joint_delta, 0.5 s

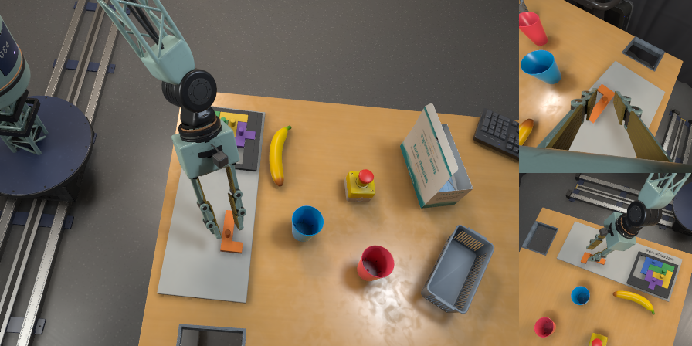R joints 27 50 95 104 -20 105, 870 -549 78, 28 -51 -81, -88 -47 0, 44. Torso joints 150. Camera 892 -927 1057, 4 47 -88, 100 6 8

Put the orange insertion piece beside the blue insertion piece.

R502519495457504543500
